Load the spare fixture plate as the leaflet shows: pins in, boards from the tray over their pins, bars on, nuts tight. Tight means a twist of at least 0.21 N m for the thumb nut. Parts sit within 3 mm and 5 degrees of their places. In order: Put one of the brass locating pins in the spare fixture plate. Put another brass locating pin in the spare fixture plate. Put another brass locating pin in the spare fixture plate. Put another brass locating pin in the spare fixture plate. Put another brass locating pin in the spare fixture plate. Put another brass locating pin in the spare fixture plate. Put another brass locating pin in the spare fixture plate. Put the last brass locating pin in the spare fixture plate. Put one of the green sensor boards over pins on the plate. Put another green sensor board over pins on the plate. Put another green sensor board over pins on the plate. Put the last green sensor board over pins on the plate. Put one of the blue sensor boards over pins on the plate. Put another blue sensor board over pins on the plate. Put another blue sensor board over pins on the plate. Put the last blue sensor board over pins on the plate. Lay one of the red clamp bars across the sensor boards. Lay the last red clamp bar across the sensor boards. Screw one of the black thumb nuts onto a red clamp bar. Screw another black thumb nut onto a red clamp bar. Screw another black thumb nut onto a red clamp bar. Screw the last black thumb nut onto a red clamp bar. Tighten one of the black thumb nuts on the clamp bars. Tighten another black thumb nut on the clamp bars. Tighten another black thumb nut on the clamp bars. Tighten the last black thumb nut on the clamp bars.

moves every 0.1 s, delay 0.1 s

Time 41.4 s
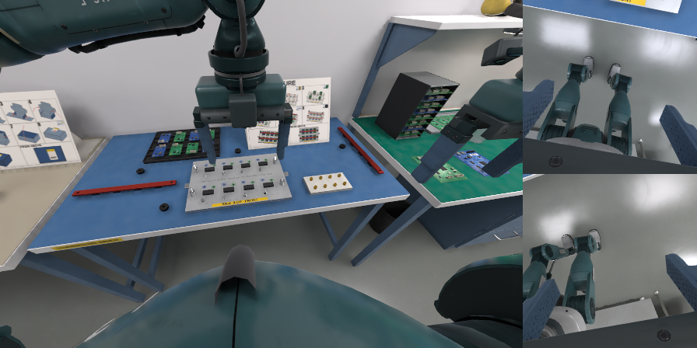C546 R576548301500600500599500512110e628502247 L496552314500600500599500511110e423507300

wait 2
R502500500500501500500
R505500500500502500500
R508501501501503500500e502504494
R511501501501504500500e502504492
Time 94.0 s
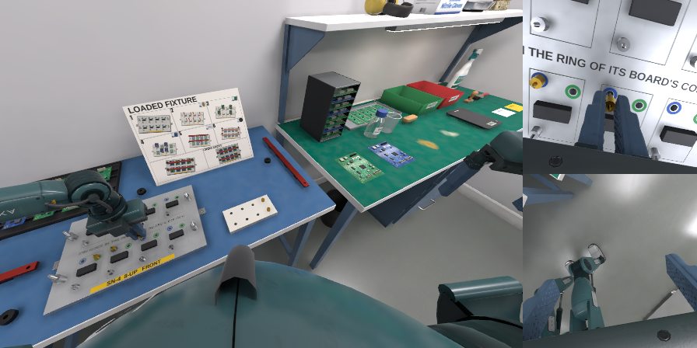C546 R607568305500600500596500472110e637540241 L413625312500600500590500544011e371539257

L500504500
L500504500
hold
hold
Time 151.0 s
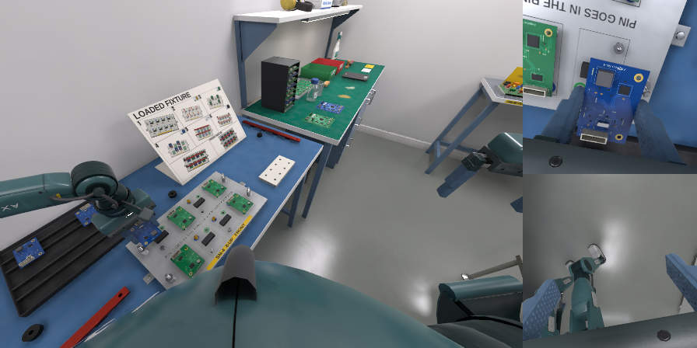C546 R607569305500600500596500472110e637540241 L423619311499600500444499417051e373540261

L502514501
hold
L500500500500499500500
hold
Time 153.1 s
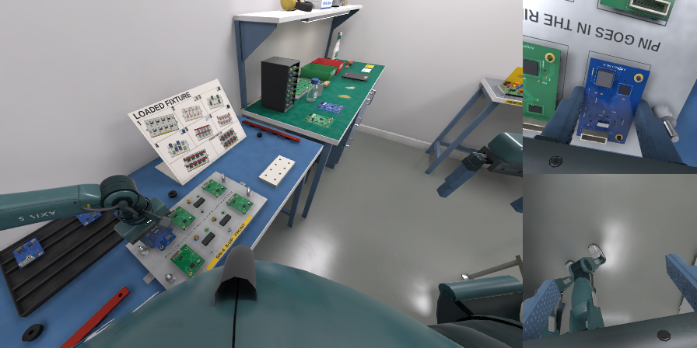C546 R607569305500600500596500472110e637540241 L426629312500600501445501417051e375544266

L500501500500500500507
hold
hold
L500498501
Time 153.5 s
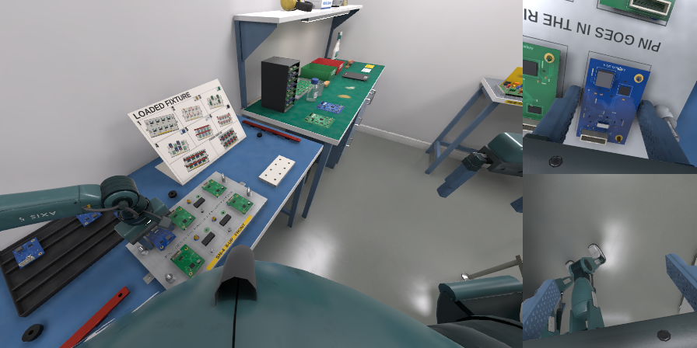C546 R607569305500600500596500472110e637540241 L426629312500600501445501417058e375544266

L499489501
L494480503
L479479512
L463482522500500500503
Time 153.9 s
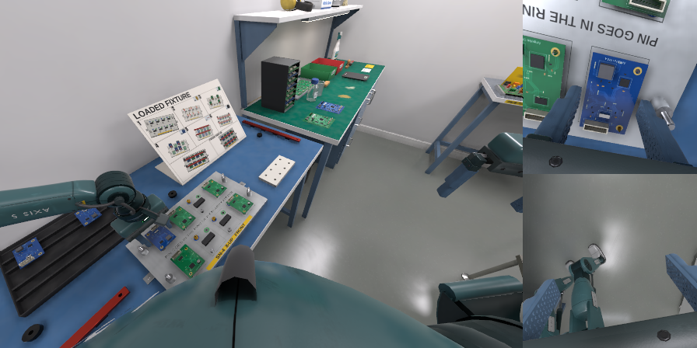C546 R607569305500600500596500472110e637540241 L425625313500600501445501417058e374543264

L452490527e496492492
L448497530499501500500
L448503530
L451508529
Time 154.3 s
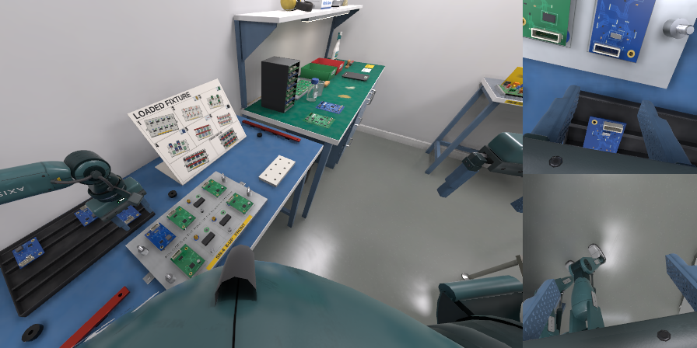C546 R607569305500600500596500472110e637540241 L409620322500600501445500417061e373540261

L463513521
L477514513
L490510506
L497503502
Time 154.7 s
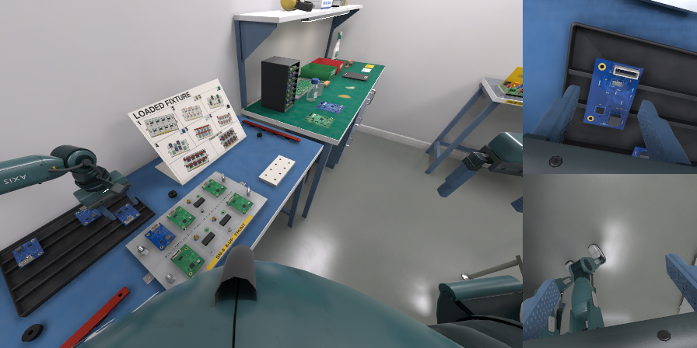C546 R607569305500600500596500472110e637540241 L390624333500600500444500417061e375542265

hold
hold
L500506499
L500512497
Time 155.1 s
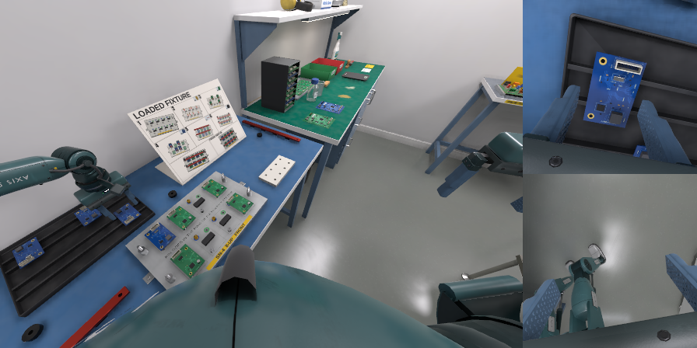C546 R607569305500600500596500472110e637540241 L388625334500600500444500417061e375542265

L500514497
L500512499
L500509500
L500505501501500500460
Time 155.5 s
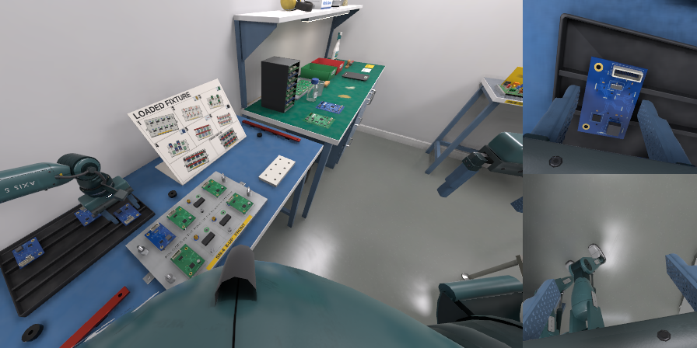C546 R607569305500600500596500472110e637540241 L388631333500600500444500417061e375544266

L500502500500500500460
L500500499500500500460
L500500500500500500490
L500498500500501500490
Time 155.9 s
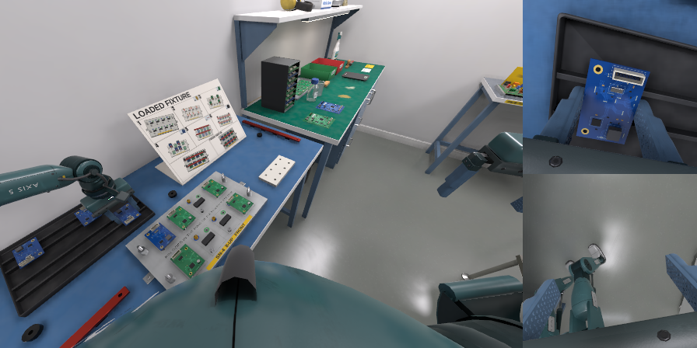C546 R607569305500600500596500472110e637540241 L388632333500600500444500417051e375545266

L503491500500504500490
L509484500500509500500
L521482499500521500500
L532485497500534500500e501490504
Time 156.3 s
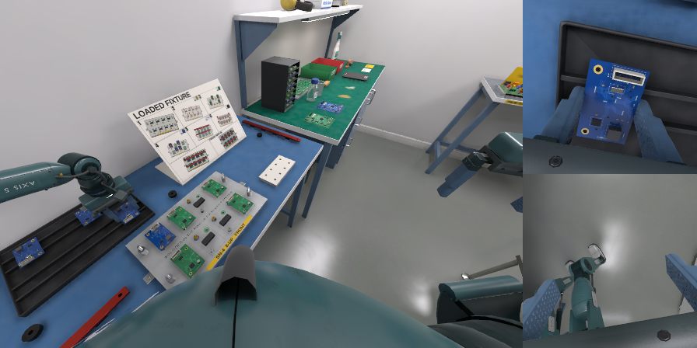C546 R607569305500600500596500472110e637540241 L390628333500600501438500421051e375544265

L538489497500541500500e504492509
L540492497499542500500
L541494497499543499500
L541494497500543499500
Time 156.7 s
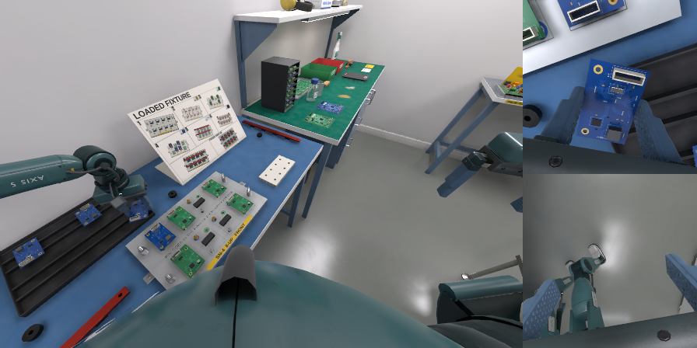C546 R607569305500600500596500472110e637540241 L403623332499600501408500460051e376541268

L541495497500543499500
L540496497500543500500
L540497497500543500500e513497520
L541498497500543499500e515497521
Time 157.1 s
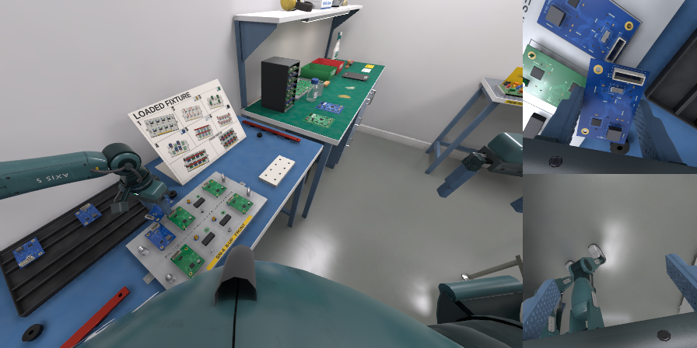C546 R607569305500600500596500472110e637540241 L424621331500600501406500533051e380541275

L541498497499543499500e516499521
L540499497500543500500e518499522
L541499497500543500500
L541499497500543500500
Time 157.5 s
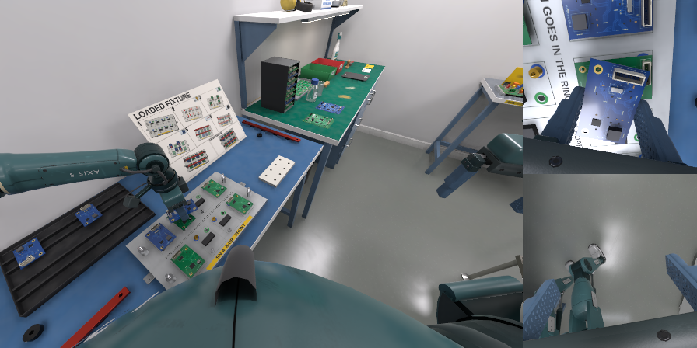C546 R607569305500600500596500472110e637540241 L442620329500600500446500584051e387540284

L541500497500543499500
L540502497500543499500
L540504497500543500500
L538506498500540500500e529502520
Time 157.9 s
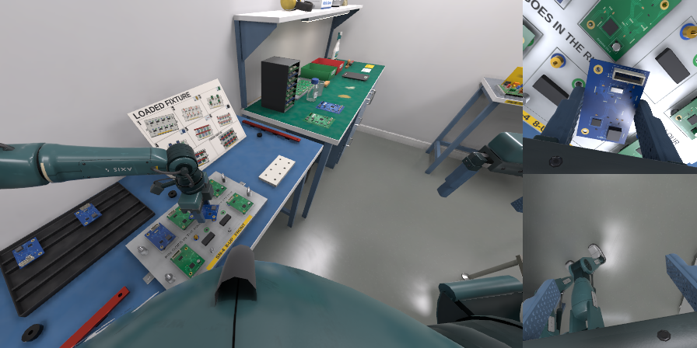C546 R607569305500600500596500472110e637540241 L460620328500600500509500600051e397540294

L528510498500530500500e522503514
L517512498500519500500
L507508499500509499500
L502502500
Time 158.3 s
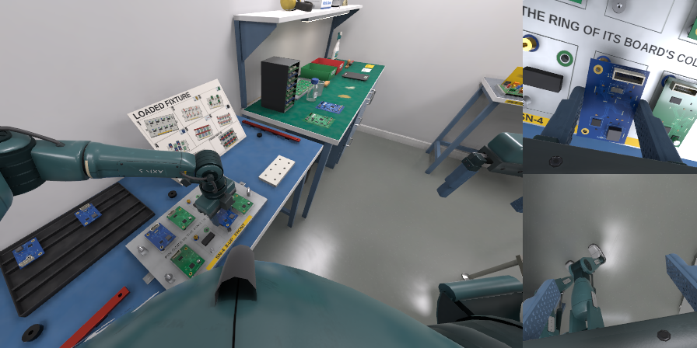C546 R607569305500600500596500472110e637540241 L472624327500600500553500585051e407542301

L500500501500500500500
hold
L500500500
L500502500
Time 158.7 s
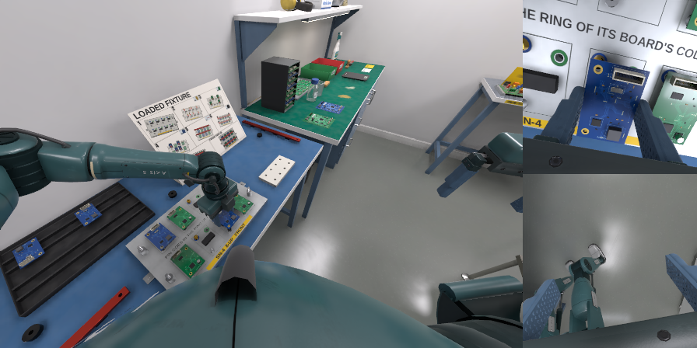C546 R607569305500600500596500472110e637540241 L473625327500600500556500583051e408543301

L500504500
L500506500
L500506500
L500504500
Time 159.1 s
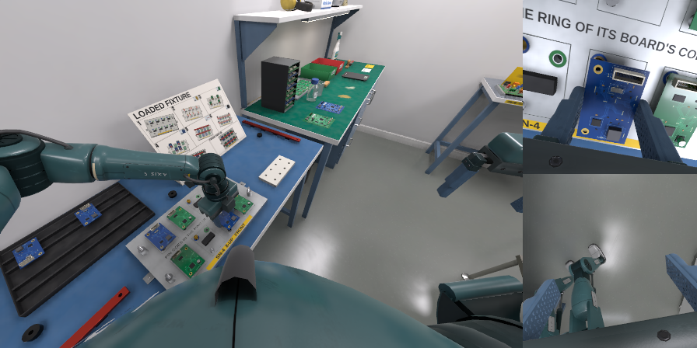C546 R607569305500600500596500472110e637540241 L473627327500600500555500583051e408544301

L500503500
L500502500
hold
L500501500
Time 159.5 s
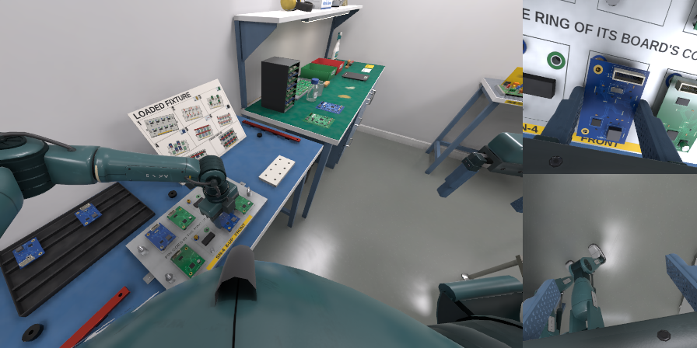C546 R607569305500600500596500472110e637540241 L473628327500600500556500583051e408545301

hold
hold
L500502500
L500503500
hold
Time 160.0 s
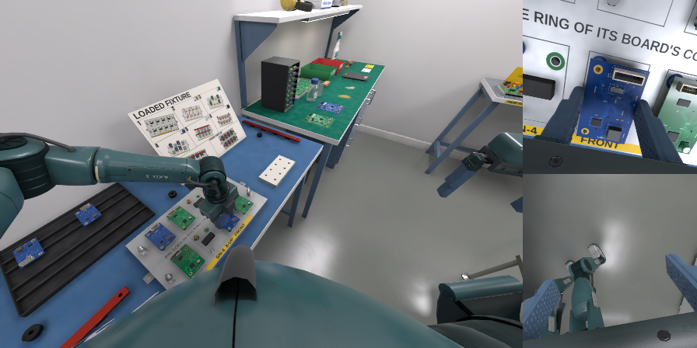C546 R607569305500600500596500472110e637540241 L473629327500600500555500583051e408545301

L500501500
hold
L500501500500500500515
L500501500500500500507
hold
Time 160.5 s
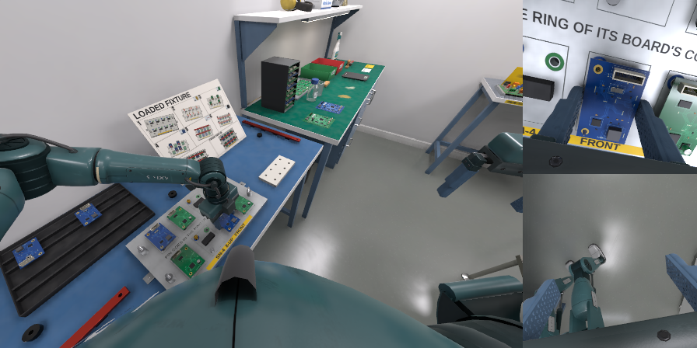C546 R607569305500600500596500472110e637540241 L473629327500600500555500583054e408545301

hold
L500498500
L498490500
L492481499
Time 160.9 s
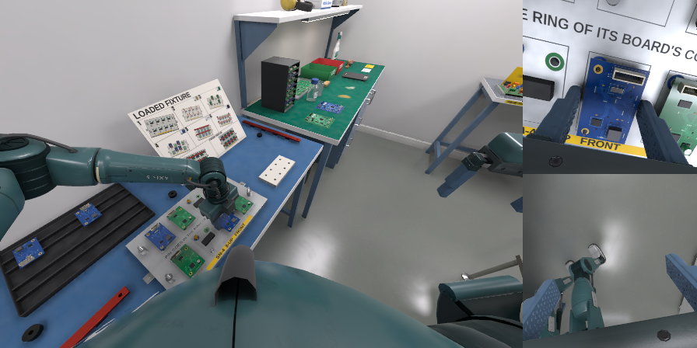C546 R607569305500600500596500472110e637540241 L473629327500600500555500583058e408545301

L473480495500500500503
L454484491
L443489489
L440492489e457490461
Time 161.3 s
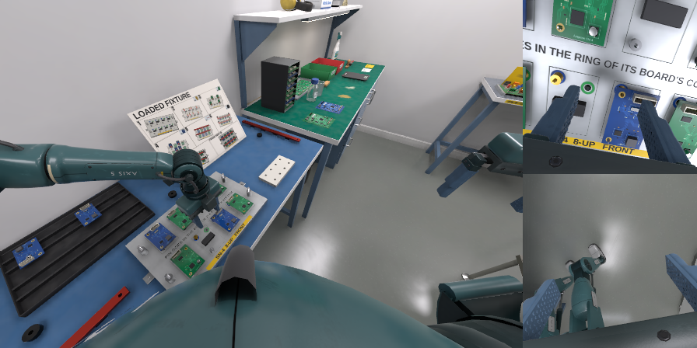C546 R607569305500600500596500472110e637540241 L458621324500600500555499583061e398540294

L439495488e461491456
L439497488
L438499488
L438498489
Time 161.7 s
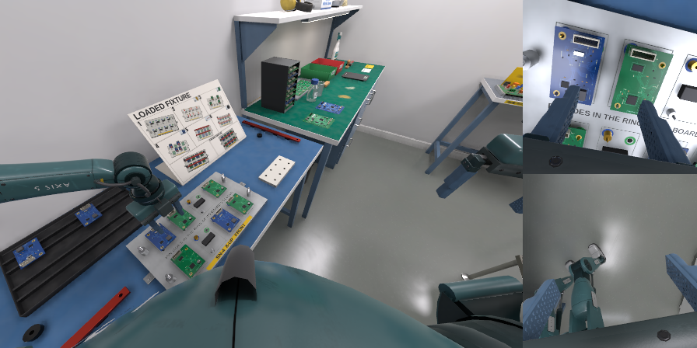C546 R607570305500600500596500472110e637540241 L432619319501600500555499583061e380538275

L439499489
L439500488
L439501488
L438501489
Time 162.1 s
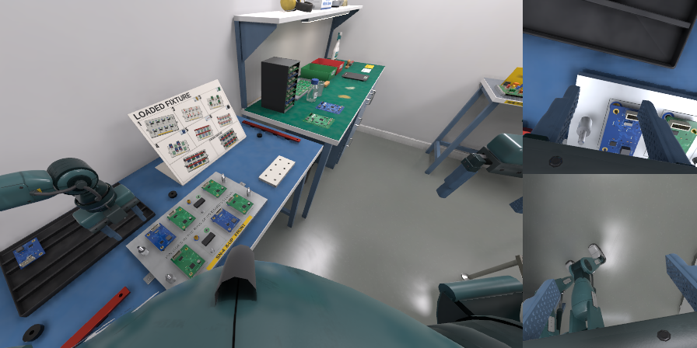C546 R607570305500600500596500472110e637540241 L404619314500600500555499583061e371538254

L439501489
L439502488
L440503488
L439504489
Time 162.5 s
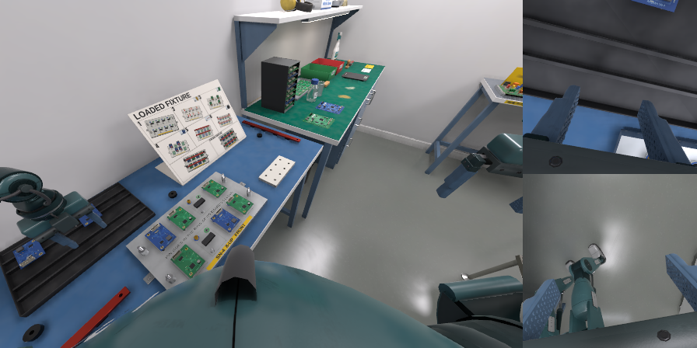C546 R607570305500600500596500472110e637540241 L381619309500600500555500583061e368540239

L439504489
L439505488
L440507489500501500500
L444509490
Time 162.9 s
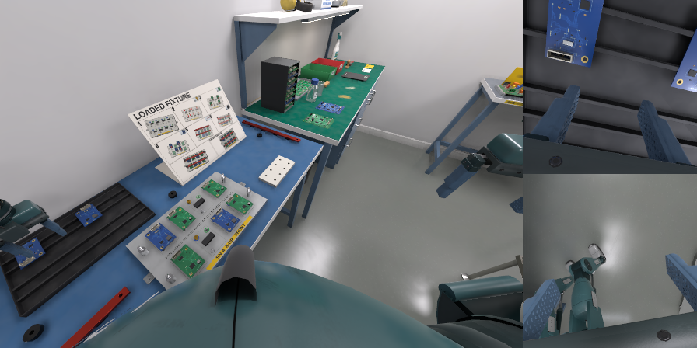C546 R607570305500600500596500472110e637540241 L350622303500600500555500583061e368540235

L457511492
L473513495
Re501500500 L488509498e501499509
L497503500
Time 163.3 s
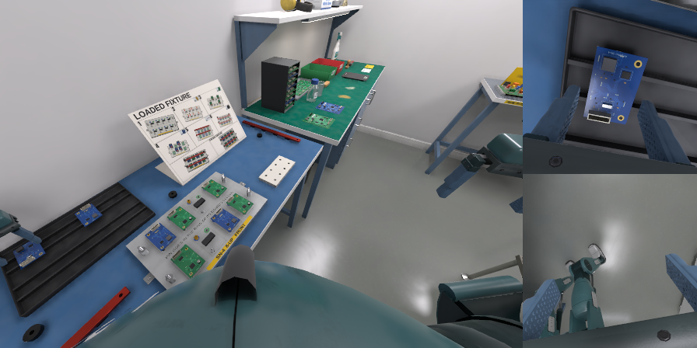C546 R607570305500600500596500472110e637540241 L334627300501600500556500583061e368542240

hold
hold
L500505503
L500510505
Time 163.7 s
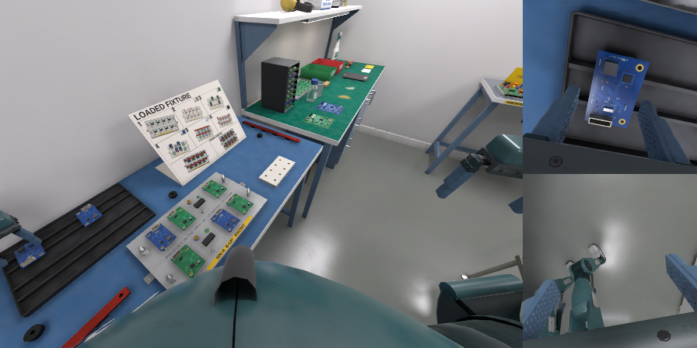C546 R607570305500600500596500472110e637541241 L333627300500600500556500583061e368541241

L501512503
L500511501
L500508500
L500504500500500501460
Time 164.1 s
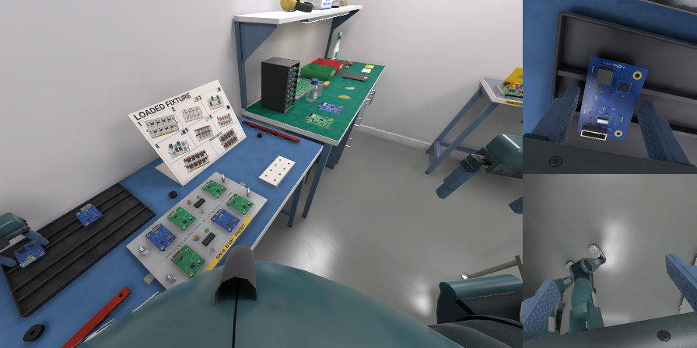C546 R607570305500600500596500472110e637541241 L334632302500600500556500583061e369543244

L500502500500500501460
L500501500500500500460
L500500500500500500490
L500498500500500500490
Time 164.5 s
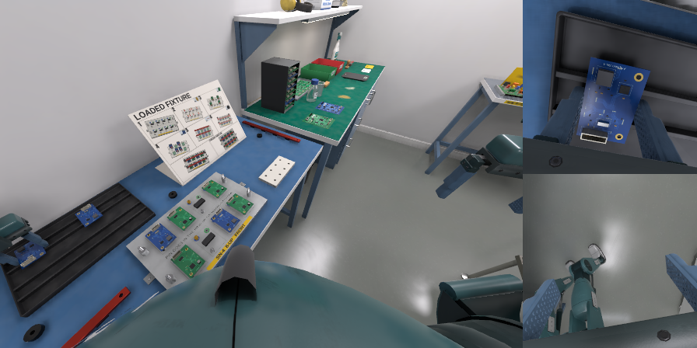C546 R607570305500600500596500472110e637541241 L334633302499600500556500583051e369543245

L503490500500497500490
L510481500500493500500
L526478502500482500500
L540480503500472500500
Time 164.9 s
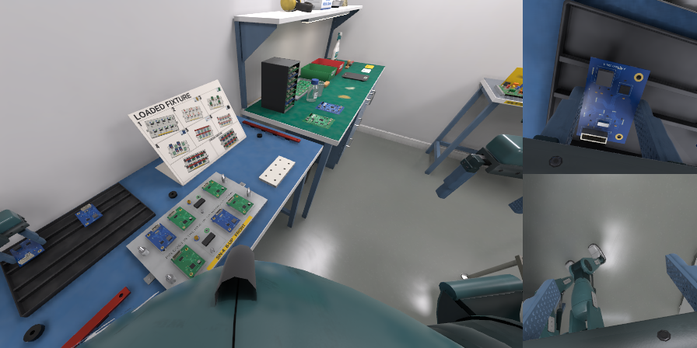C546 R607570305500600500596500472110e637541241 L337628302499600500549500587051e368542241

L548484504500467500500
L550489503499465499500
L551491503499463499500
L551493504500463500500
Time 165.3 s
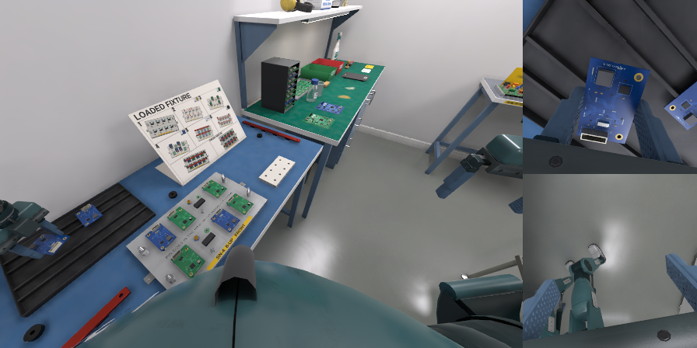C546 R607570305500600500596500472110e637541241 L358621303500600500500500600051e368540234

L551494504500463500500
L551496503500463500500
L551496504500463500500
L552497504500463500500
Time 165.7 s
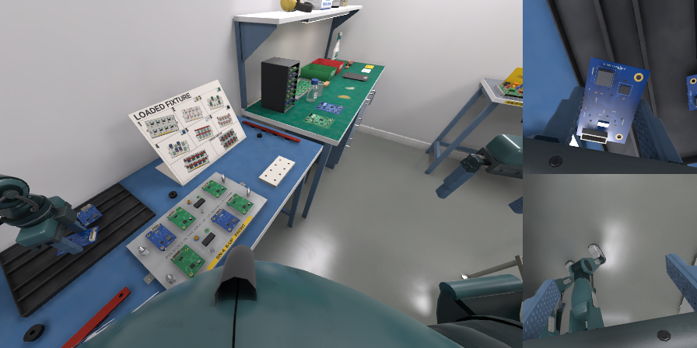C546 R607570305500600500596500472110e637541241 L381619305499600500447500585051e368540234

L552498504500464500500
L552498504500463500500
L551498504501463500500
L551499504501463500500
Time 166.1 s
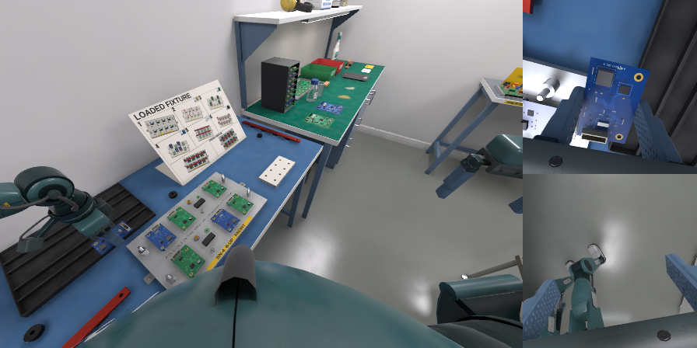C546 R607570305500600500596500472110e637541241 L401618307499600499414500551051e368541243

L551500504500463499500
L551501504500463499500
Re501500500 L551502503500463500500e517484547
L552502503500463500500e523483551
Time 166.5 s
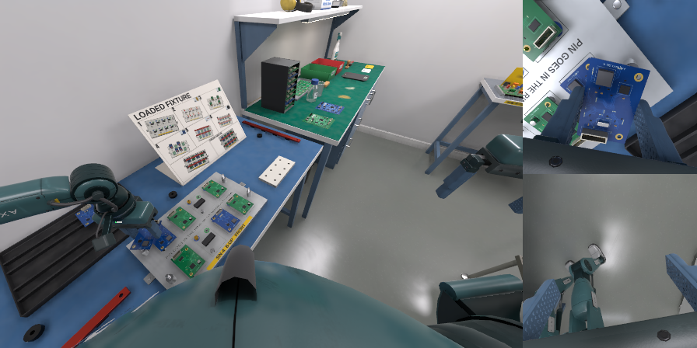C546 R607570305500600500596500472110e637541241 L427618308500600500400500491051e372543257

L551502505501463501500e525496547
Re500499499 L551505503500463500500e527507544
L551507504500464499500e530507541
L548511503500466499500
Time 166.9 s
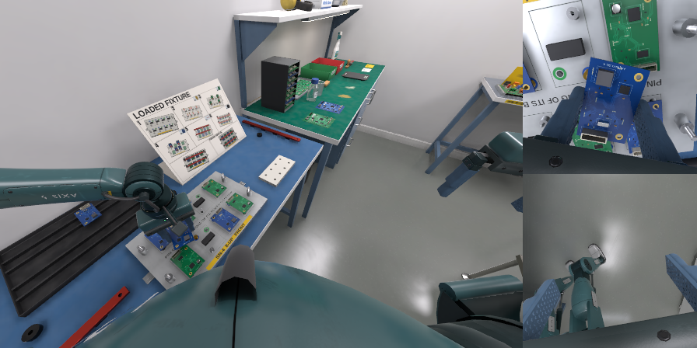C546 R607569305500600500596500472110e637541241 L449619310500600500420499440051e382539279

L535514502500474500500
L521515502501484500500
L510511501501492500500
hold
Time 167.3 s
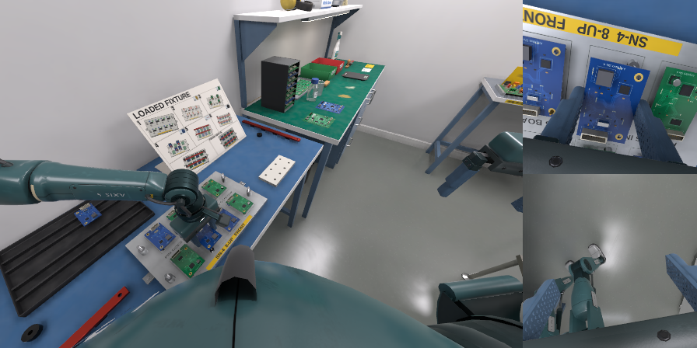C546 R607569305500600500596500472110e637540241 L463624311500600500444500417051e394544291

hold
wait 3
L499499500
hold
hold
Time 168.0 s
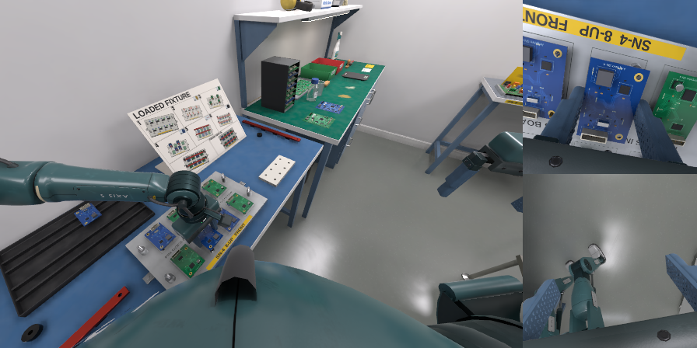C546 R607569305500600500596500472110e637540241 L463625311500600500445500417051e394544291

hold
L500503500500500499500
L500506500
L500506500
L500505500501501500500
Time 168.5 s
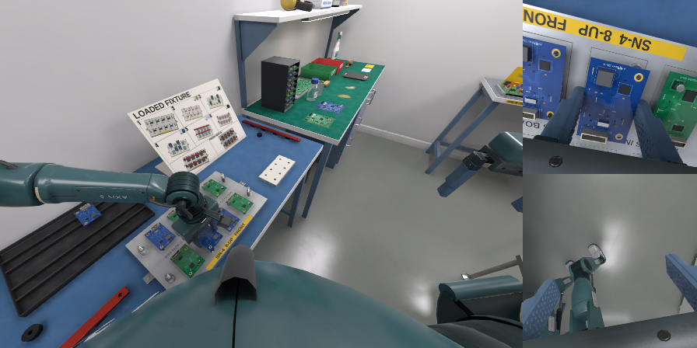C546 R607569305500600500596500472110e637540241 L462626311500600500445500417051e394545291

L500505500
L500504499
hold
hold
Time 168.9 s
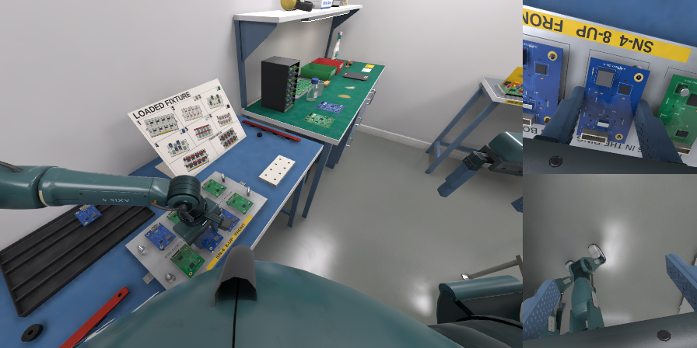C546 R607569305500600500596500472110e637540241 L463628311501600501444501417051e394546291

hold
L500502500
L500503500
L500503500
hold
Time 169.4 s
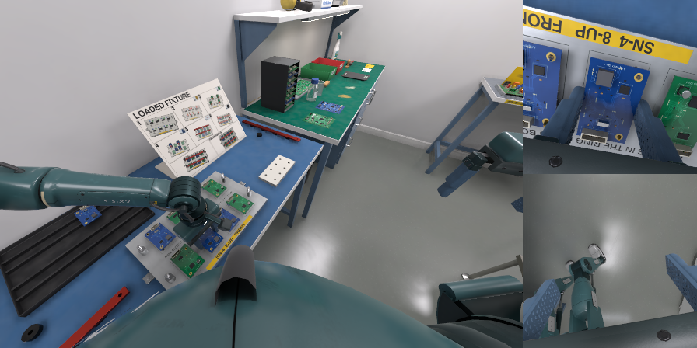C546 R607569305500600500596500472110e637540241 L463628311501600501444501417051e395547291

hold
L500500500500500500514
L500500500500500500507
hold
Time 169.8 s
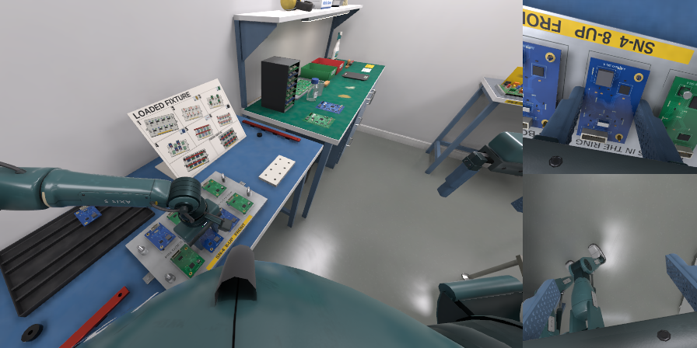C546 R607569305500600500596500472110e637540241 L463629311501600501444501417056e395547291

hold
L499499500
L497491501500502500500
L493482502500506500500
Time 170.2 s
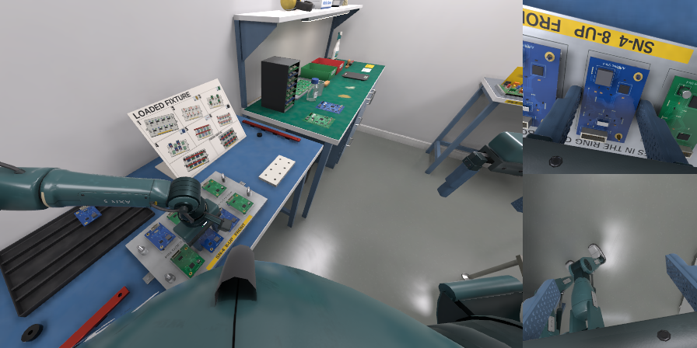C546 R607569305500600500596500472110e637540241 L462628311501600501444501417058e394547291

L479482504500517500503
L465486507500529500500
L456490509499537500500e474483473
L454493510499539500500
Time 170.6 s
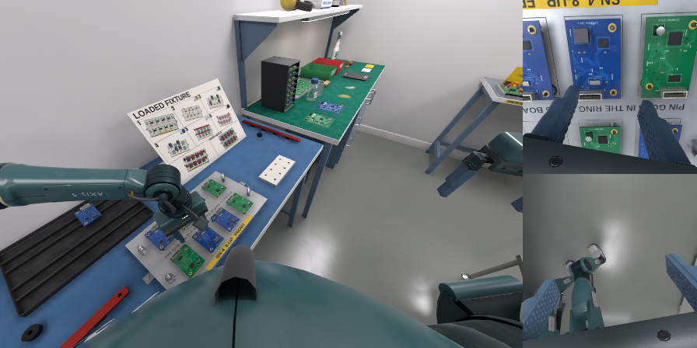C546 R607569305500600500596500472110e637540241 L451621313501600501421501439061e388541285

L453494510500540500500
L453496509500540500500
L453497510500541500500
L453497511500541500500
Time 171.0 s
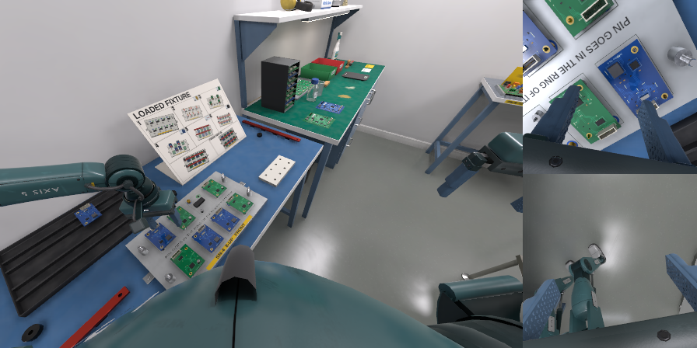C546 R607569305500600500596500472110e637540241 L430619318501600500400501495061e378538272

L453498510500541501500
L453499510500541501500e492498482
L453499510500540500500e494497485
L453499510500540500500e495498487
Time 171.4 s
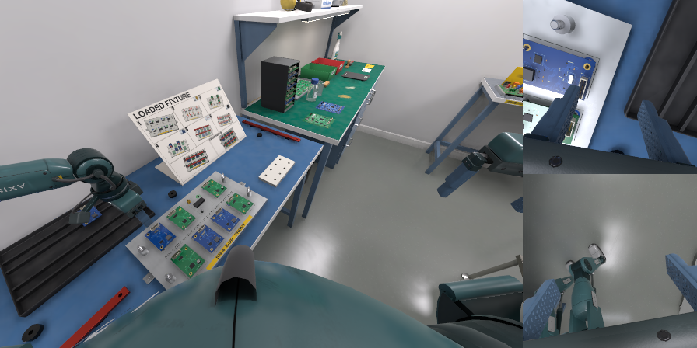C546 R607569305500600500596500472110e637540241 L409618322500600500416501554061e373537262

L453500510500541500500e497501492
L454501510500541500500e498502495
L453502510500541500500e499502497
L453502510501540500500e500502501
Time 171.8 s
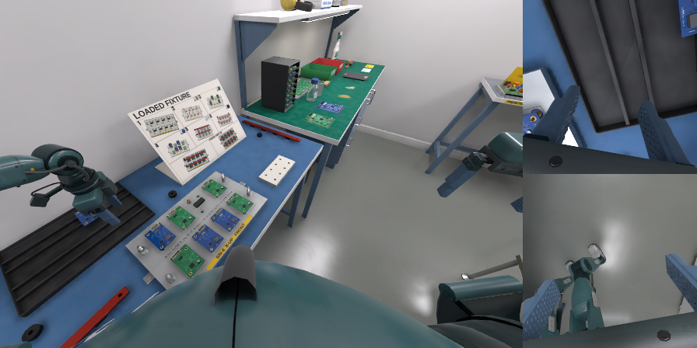C546 R607569305500600500596500472110e637540241 L391618326501600499455501589061e372537258

L453503510501541500500
L454505510500540500500
L454507510500540500500
L456509509501538500500
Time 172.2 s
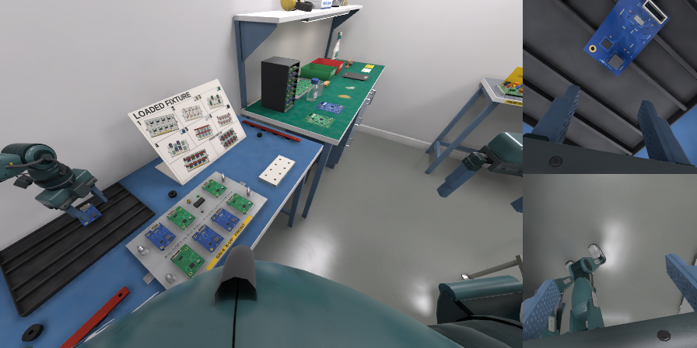C546 R607569305500600500596500472110e637540241 L368620331501600499521500598061e372539260

L467512507501529500500
L480514505500518501500
L491510503500509501500
hold
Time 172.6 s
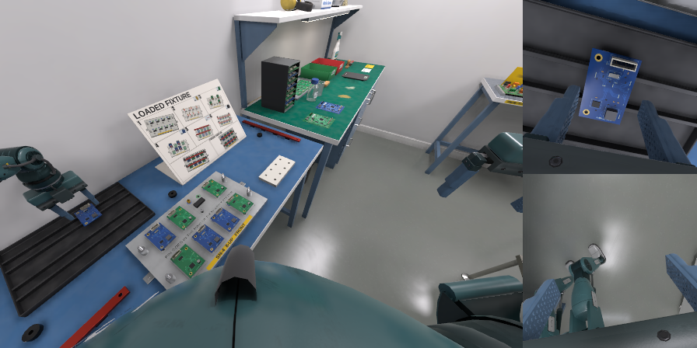C546 R607569305500600500596500472110e637540241 L355625334500600500556500583061e375543266

hold
hold
L499506498
L499511498501499500500
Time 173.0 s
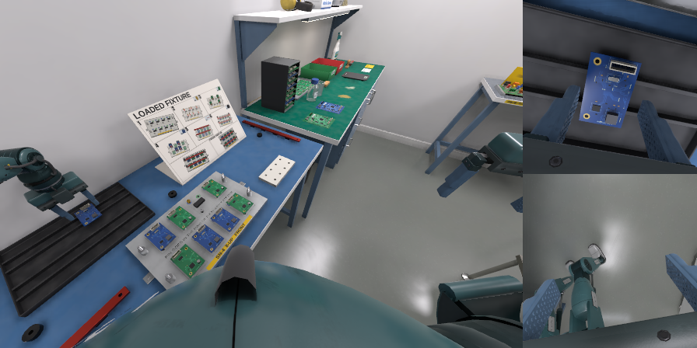C546 R607569305500600500596500472110e637540241 L355626334500600500557500582061e375543267

L500513499
L500512499
L500508500
L500504500500500500460
